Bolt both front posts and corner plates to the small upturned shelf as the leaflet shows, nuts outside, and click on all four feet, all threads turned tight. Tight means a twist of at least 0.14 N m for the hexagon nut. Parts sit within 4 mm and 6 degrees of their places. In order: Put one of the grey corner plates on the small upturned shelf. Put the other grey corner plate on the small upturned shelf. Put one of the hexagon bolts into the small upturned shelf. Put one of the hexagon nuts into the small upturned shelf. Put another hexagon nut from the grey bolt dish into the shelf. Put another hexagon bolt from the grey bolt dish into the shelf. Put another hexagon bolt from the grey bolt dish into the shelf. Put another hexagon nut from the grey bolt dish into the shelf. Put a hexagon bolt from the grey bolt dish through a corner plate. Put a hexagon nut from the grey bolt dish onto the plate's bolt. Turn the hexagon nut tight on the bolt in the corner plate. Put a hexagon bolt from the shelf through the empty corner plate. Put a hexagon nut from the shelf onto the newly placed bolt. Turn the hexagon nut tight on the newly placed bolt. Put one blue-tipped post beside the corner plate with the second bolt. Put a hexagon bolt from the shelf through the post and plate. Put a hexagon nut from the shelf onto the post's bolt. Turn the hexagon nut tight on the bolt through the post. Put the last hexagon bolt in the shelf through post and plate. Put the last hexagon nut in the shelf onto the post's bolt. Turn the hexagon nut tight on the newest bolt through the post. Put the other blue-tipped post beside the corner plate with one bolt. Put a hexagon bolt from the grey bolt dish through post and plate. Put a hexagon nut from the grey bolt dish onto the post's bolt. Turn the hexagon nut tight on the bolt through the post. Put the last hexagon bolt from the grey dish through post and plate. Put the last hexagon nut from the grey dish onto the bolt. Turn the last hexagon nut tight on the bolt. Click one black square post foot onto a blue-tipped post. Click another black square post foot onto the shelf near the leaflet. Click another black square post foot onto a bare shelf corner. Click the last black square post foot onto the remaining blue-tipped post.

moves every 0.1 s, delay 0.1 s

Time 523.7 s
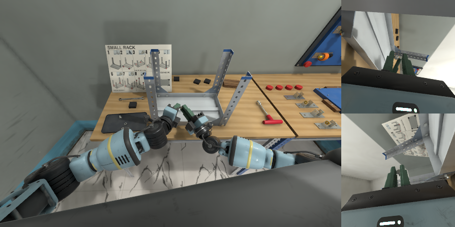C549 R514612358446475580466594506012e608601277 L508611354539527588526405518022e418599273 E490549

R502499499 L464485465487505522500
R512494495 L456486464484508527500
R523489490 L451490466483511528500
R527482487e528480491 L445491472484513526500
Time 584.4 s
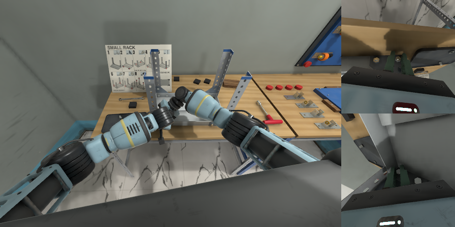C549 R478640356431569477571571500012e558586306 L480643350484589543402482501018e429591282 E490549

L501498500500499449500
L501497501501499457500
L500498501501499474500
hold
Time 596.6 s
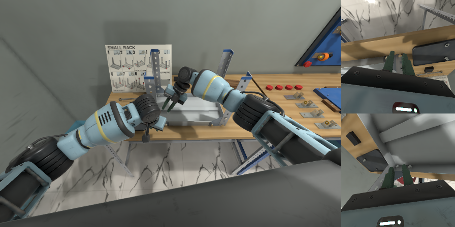C549 R493625366454587484588544481022e564573312 L480628336498596527409487540022e416586282 E490549

R517484494503520479500 L476488490488531508500
R518484489505521486500e530486502 L470491494490532508500
R518484485507522495500 L465493499492532507500
R518485482509522505500 L462495503494532507500
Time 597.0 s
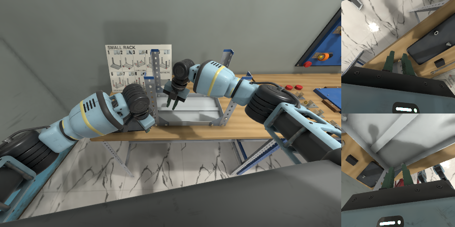C549 R500618362475597500587522456022e572566314 L469623332495599513439487578022e409578283 E490549

R517485481510522514500 L459497507496533508500
R517486481509521520500 L456501511498533509500e477482494
R517485482508519524500 L455503515500533510500
R516486484507517526500 L456505519502533512500
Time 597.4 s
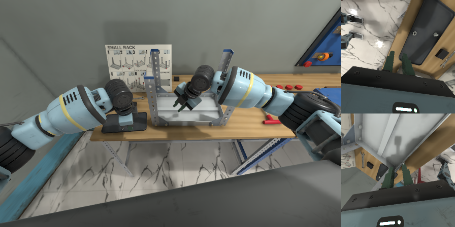C549 R508611355458588523562546436022e596568307 L450622336489599511484487598022e399572281 E490549

R515487486505515526500 L458508524504532514500
R514488490504513524500 L461509528505531515500
R513489492503511522500 L467511530505529517500
R514490493503510522500 L473512531506527518500
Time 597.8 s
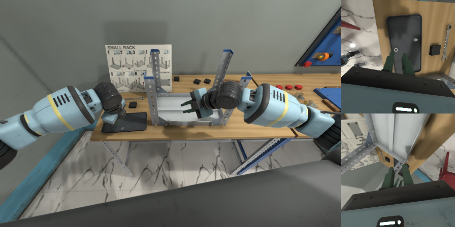C549 R515606349437566541525567431022e616573292 L433625346476594524532485593022e393567278 E490549

R512491495502508518500 L481512531506524518500
R506495497501504509500 L488512530506521517500
L494513530505518517500
L498513530505516517500
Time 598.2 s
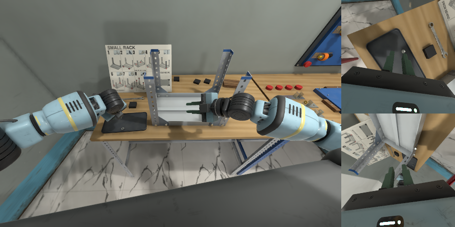C549 R519603347429551549505572431022e624575282 L425630360464584541565491575022e395567280 E490549

R500501501500500500500 L502510524504513514500
L503505512502507508500
L502502503
hold
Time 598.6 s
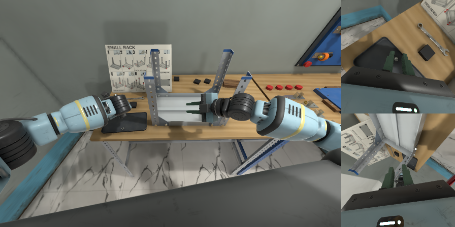C549 R519603347429551549505572431022e624575281 L425634368457575550576501565022e402568284 E490549

hold
hold
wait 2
L500501500
hold
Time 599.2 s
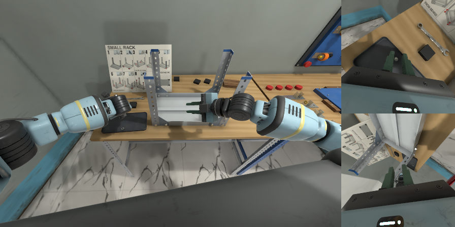C549 R519603348429551549505572431022e625575281 L425634368457575550576500565022e402569284 E490549

hold
hold
L500507500
L499514501
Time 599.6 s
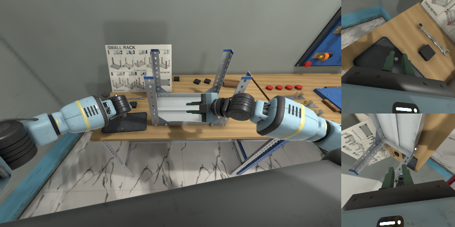C549 R519603348429551549505572431022e625575281 L425634368457575550576500565022e402569284 E490549

L500516500e504505501
L500512500e503503501
L500506500e502502500
hold
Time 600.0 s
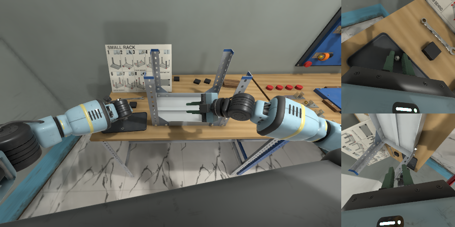C549 R519603347429551549505572431022e625575281 L425640368458576550576500565022e404571284 E490549

hold
L500502500
L500501500500500500478
L500500500
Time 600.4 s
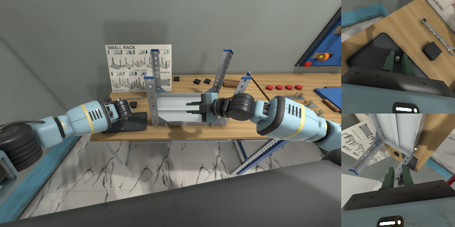C549 R519603347429551549505572431022e625575281 L425641368457575550576500565020e404571284 E490549

hold
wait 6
L499499500
hold
hold
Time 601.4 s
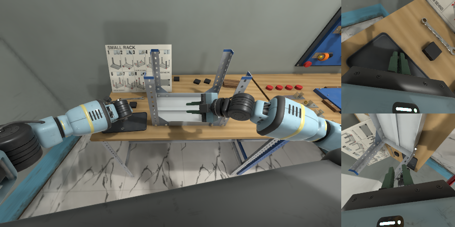C549 R519603347429551549505572431022e625575281 L425640368458575550576500565006e404571284 E490549

hold
R507509504497511501500 L505486500502500498500
R515519508495522503500 L511472498505501495500
R520524505495528503500 L524464490510502489500
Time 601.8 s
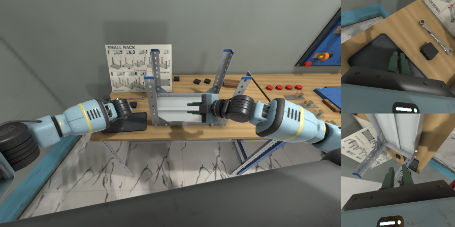C549 R521606349434552554496570429022e624576280 L426636368459575552576497564006e403570283 E490549

R521525500496530502500 L537466481515503483500
R520526492499530500500 L544471472517503480500
R519526486503528498500 L546479465516504479500
R514521483509521497500 L548486461515504478500
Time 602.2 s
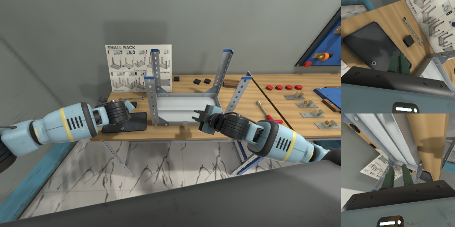C549 R529617348461553575465567434022e621590273 L442623358480570569574465557006e393568278 E490549

R508515483514513496500 L549490461514504478500e490519483
R502510487519506496500 L551493463513505477500
R497505492522500496500 L554495467513506476500
R492500497524495496500e496512483 L558497476512506475500
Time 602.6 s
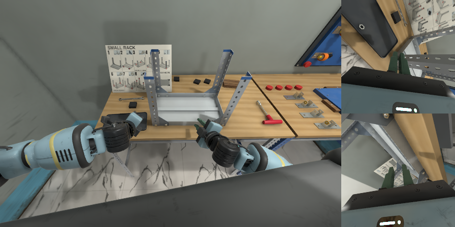C549 R532623342476536590459580457022e616603262 L463619342507557582560432542006e388577271 E490549

R489495503525493497500e496509488 L562494488512507475500
R487493508524491499500 L562493504511507476500
R486492511522490500500 L559491518510507478500e534524506
R484490515520489500500 L551491528506505485500e537513515
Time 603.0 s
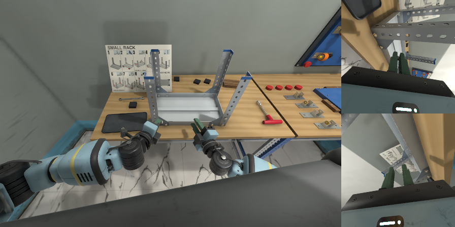C549 R527621343467504594465592484022e614607256 L490617339532535588534409524006e396591268 E490549

R483489518519488500500 L543491534503503493500e539503521
R482487521518486501500 L535491536502501497500e537495522
R483488520516486501500 L528493533e532492519
R488492513510491500500 L515495521e519494512
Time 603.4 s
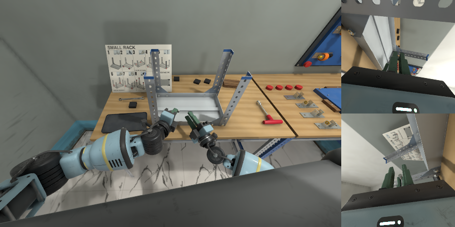C549 R520616351451479585465594503022e610609261 L507613353539526588524405517006e413594275 E490549

L504499508e506498504
L499500501500500501500
hold
R500500501
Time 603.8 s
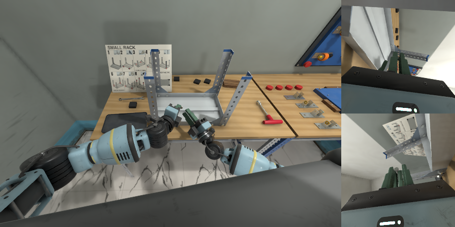C549 R518615353446474580465594507022e608608266 L510612356539526588525405517006e418592278 E490549

R497495505499499499500
R494489508
R493490509500499499500
R493494509
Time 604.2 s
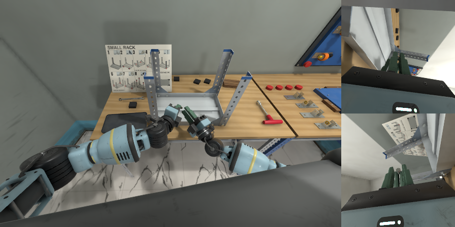C549 R516612356445475580466594506022e608608267 L510612356539526588525405517006e418592278 E490549

R496498506
hold
hold
R500500499500500500478
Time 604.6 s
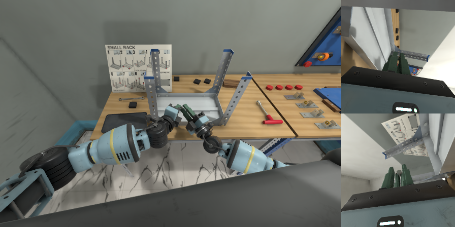C549 R515611358445476580466594506022e606608268 L510612356539527588525405517006e418592278 E490549

R500500500
hold
hold
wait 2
L500500500500500500513
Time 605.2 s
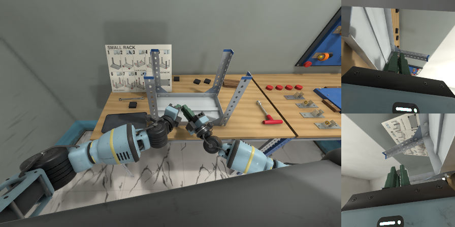C549 R515611358445476580466594506012e606608268 L510612357539526588525405517006e418592278 E490549

hold
hold
hold
L496498495500500500503
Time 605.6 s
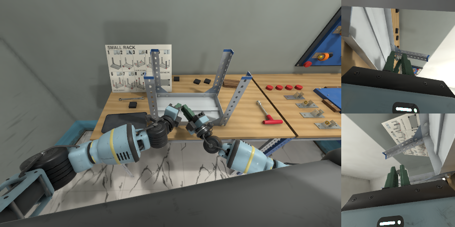C549 R515611358445476580466594506012e606608268 L510612357539526588525405517019e418592278 E490549

L488495486
L480493476495497505500
L474493466487492512500
R506497497 L467495461481491519500
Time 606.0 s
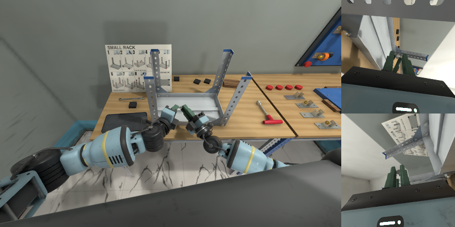C549 R515611358445476580466594506012e606608268 L505610351537530588527406521022e412591277 E490549

R518492492 L457499460477493522500
R526485488 L448501466476497522500
R525478486 L443502473477501520500
R518480490 L441504481480506518500e461468491
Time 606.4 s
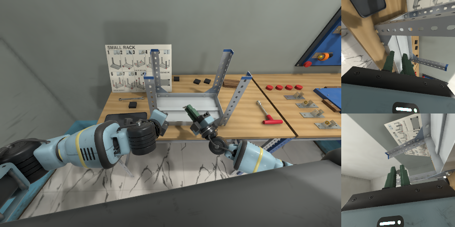C549 R521608355445476580467594505012e612604265 L487609335515563577548428550022e404581279 E490549

R508490496 L440506488483511517500
L441509495486517516500
L443512501490521515500
L448514507494524515500
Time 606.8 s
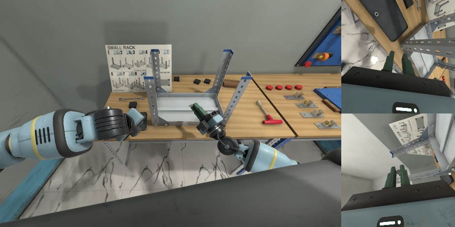C549 R526603352445476580466594506012e618601263 L462612329506582557572457555022e386569273 E490549

L454516511498527514500
L462518514501529514500
R500500500 L469521516504530515500
L476524520507530514500
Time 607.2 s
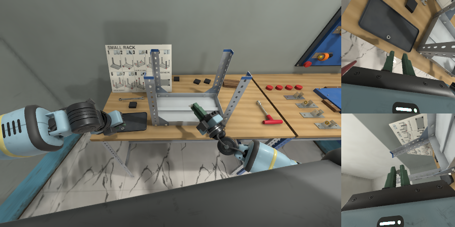C549 R526603352445476580466594506012e618601263 L442618334509586550594477524022e374563263 E490549

L483526523510528512500
L490528524513524510500
L499529525515519506500
L503522519512513503500
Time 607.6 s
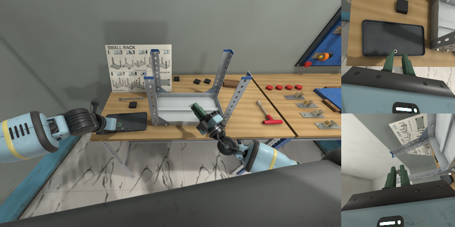C549 R526603352445476580466594506012e618601263 L434630343515581556598495482022e373564260 E490549

L503511509506506501500
L502502502502502500500
hold
hold
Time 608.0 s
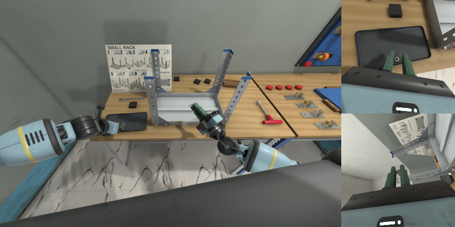C549 R526603352445476580466594506012e618601263 L435636348520575563595500470022e374568260 E490549

hold
hold
hold
R500501500
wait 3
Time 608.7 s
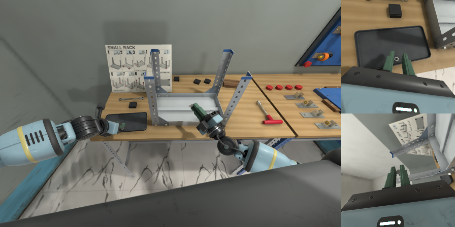C549 R526603352445476580466594506012e618601263 L435636348520575563595500470022e374568260 E490549

L500509500
L501518500500499500500
L501520500
L500514500
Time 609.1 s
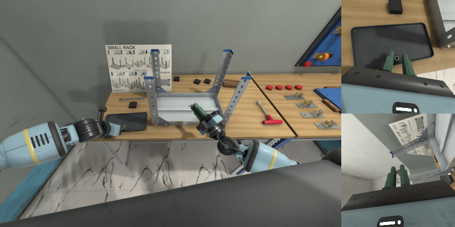C549 R526603352445476580466594506012e618601263 L435640348520575563596500470022e375571261 E490549

L499508500
hold
L500500500
L501500499499500501478
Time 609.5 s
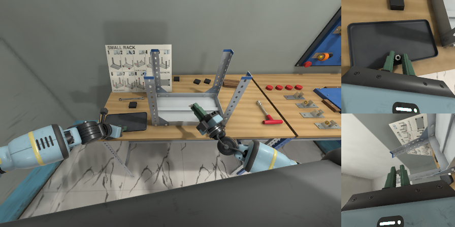C549 R526603352445476580466594506012e618601263 L435643348520575563596500470022e376573261 E490549

hold
L500500500500500500500
hold
hold
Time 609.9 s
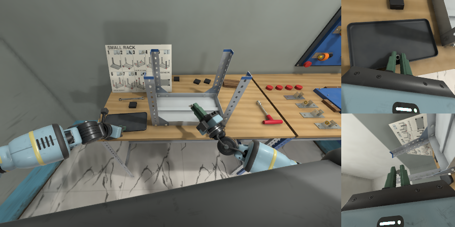C549 R526603352445476580466594506012e618601263 L435643348519576562596500470012e376573261 E490549

hold
R500503504496502495500e502498502 L501490501497497498500
R499505507491504490500e503495504 L502481502494493496500
R498506507489504488500e504490509 L503483503489487494500
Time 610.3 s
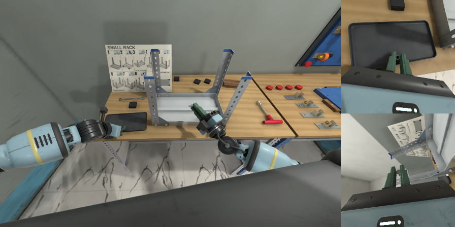C549 R526604353446482582471596502012e618600263 L435640348519577561596497474012e376572261 E490549

R498507506489504488500e504484516 L505491502485481492500
R498510507487505488500e504480523 L506495501483477491500
R498509508486505487500 L506494500484476491500
R497511508484505485500 L507496497484476492500
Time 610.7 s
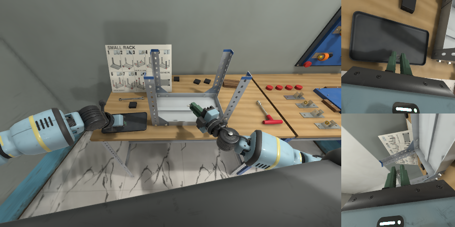C549 R525607356450505586488598487012e620595270 L437636349513587548598483505012e380568267 E490549

R495511508482505485500 L508496496485475494500e515496516
R493513508479505484500 L510497494486474495500e516496516
R491514509476504484500 L511497493486473495500
R487515509474503484500 L513497491487471495500
